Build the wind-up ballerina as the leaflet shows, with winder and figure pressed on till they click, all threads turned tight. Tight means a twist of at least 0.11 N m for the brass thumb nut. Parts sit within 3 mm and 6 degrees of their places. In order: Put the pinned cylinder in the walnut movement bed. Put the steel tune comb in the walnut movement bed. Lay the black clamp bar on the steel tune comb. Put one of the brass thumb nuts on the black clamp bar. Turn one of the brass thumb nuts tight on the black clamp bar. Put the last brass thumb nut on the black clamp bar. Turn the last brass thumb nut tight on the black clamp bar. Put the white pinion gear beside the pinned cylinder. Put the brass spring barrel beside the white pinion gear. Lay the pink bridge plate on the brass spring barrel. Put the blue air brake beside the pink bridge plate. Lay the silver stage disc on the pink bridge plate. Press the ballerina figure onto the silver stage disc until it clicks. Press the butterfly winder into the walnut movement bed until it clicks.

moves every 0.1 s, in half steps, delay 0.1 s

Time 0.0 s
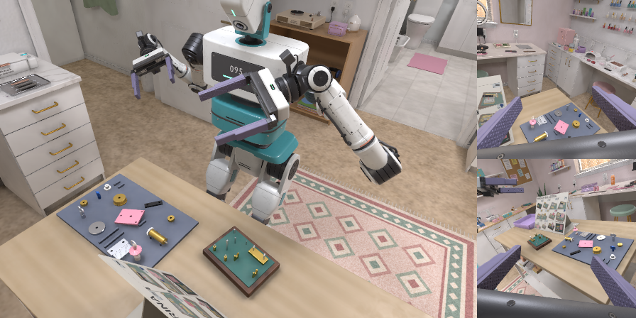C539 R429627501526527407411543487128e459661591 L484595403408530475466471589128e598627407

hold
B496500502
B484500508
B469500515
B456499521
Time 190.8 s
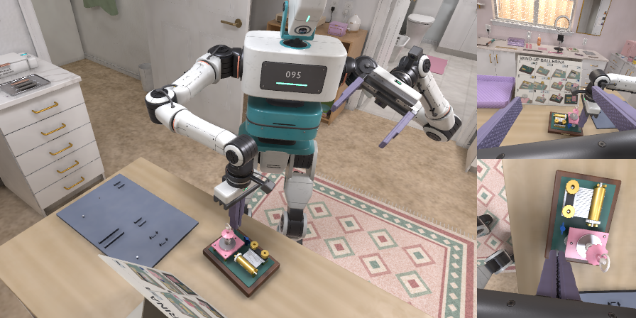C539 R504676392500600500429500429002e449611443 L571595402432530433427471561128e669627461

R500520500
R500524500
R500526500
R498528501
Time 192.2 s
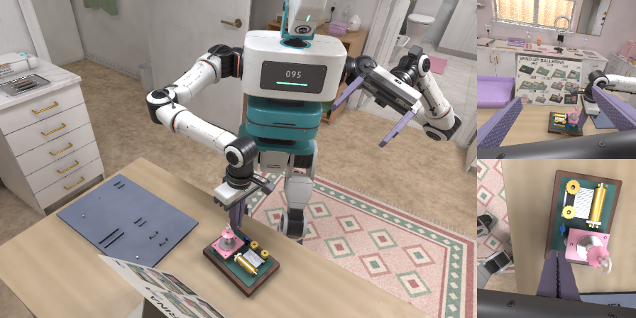C539 R504677392500600499430499429002e449612443 L571594403432530433427471562128e669627461

R497548503
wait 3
R497536503503500501509
R499524503
R498512501
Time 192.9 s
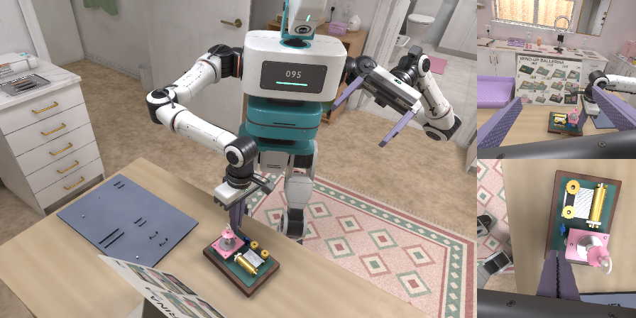C539 R504677392500600499430499429002e449612443 L571595402432530433427471561128e669627461

R498504501
R498500501
R500496500
hold
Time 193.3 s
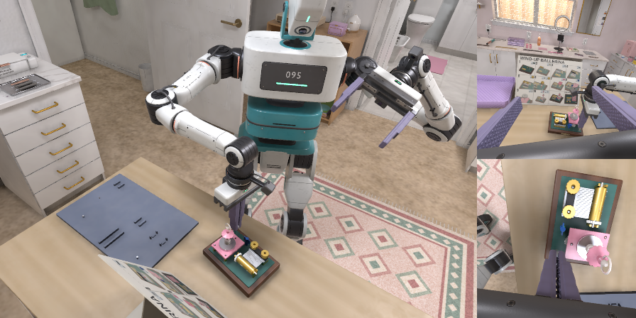C539 R504677392500600500430500429003e449612443 L571595402432530433427471561128e669627461

hold
hold
R500496500500500500510
R500496500500500500506
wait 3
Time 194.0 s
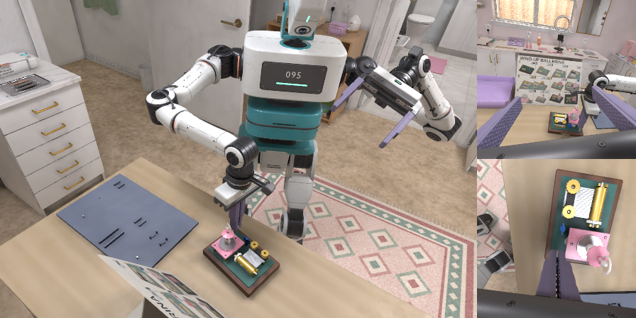C539 R504677392500600500430500429006e449611443 L571595402432530433427471561128e669627461

hold
R498496501
R500482500
R501456502497500499505
